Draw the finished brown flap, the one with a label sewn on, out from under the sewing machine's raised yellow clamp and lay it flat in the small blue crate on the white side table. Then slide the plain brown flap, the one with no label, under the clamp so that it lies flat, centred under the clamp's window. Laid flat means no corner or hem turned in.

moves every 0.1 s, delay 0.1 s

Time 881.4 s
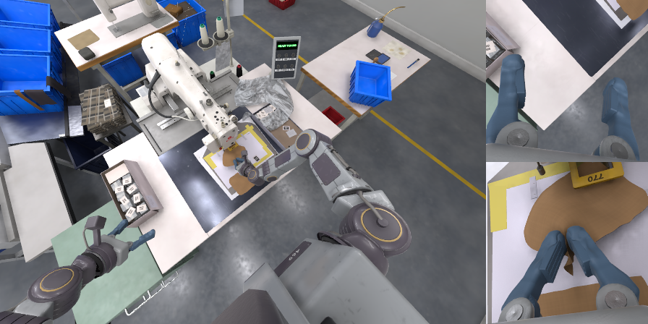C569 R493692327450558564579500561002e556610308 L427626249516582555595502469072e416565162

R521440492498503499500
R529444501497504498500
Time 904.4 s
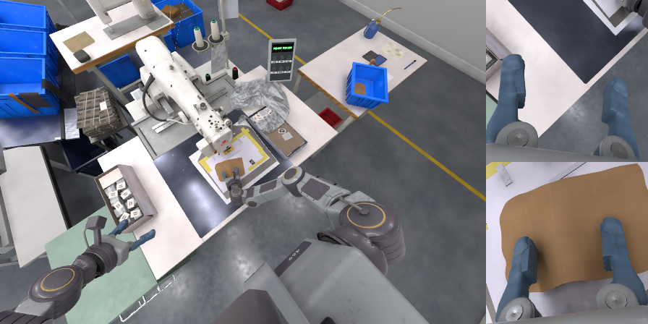C569 R484703318478557579596500527061e548637285 L427626249516582555595502469072e416565162

R511501525
R506501528
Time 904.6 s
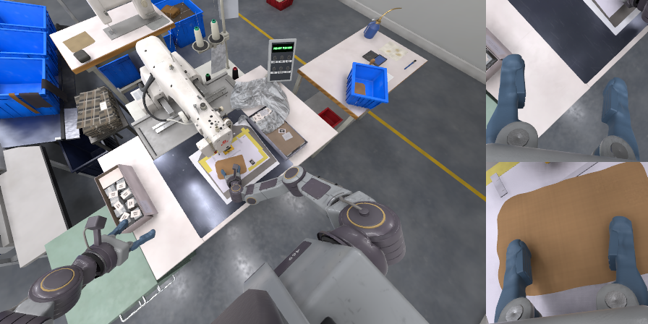C569 R485704321479557579597500526072e549637286 L427626249516582555595502469072e416565162

R500501529500499500500
R497501529500497500500
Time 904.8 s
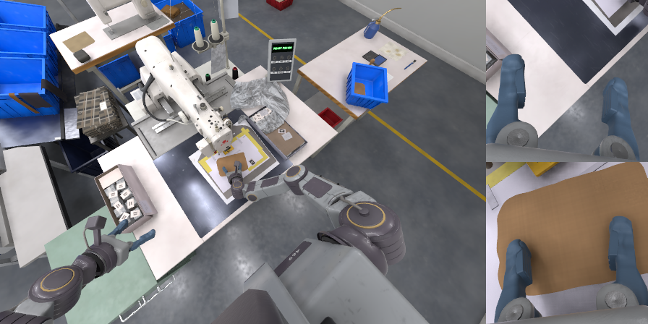C569 R487704325480557579597500525072e550636287 L427626249516582555595502469072e416565162

R498501525500491500500
R500501520500485500500
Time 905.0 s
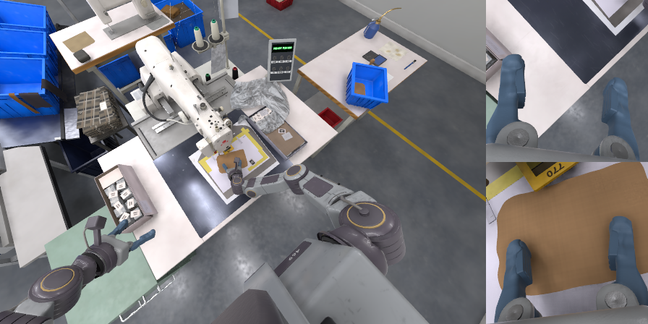C569 R486704331478557579596500526072e550636288 L427626249516582555595502469072e416565162

R503501515500479500500
R505501512500477500500
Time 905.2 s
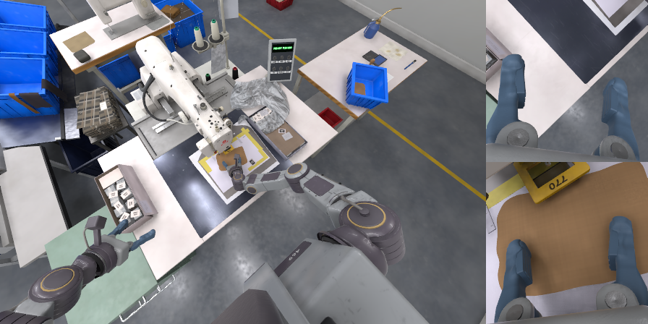C569 R486704333474557578595500532072e551635289 L427626249516582555595502469072e416565162

R506501510500477500500
R505501508500479500500
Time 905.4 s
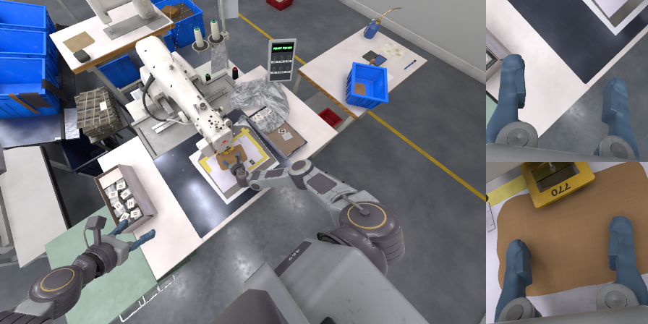C569 R486704335465557574590500543072e555633291 L427626249516582555595502469072e416565162

R504501505499485500500
hold
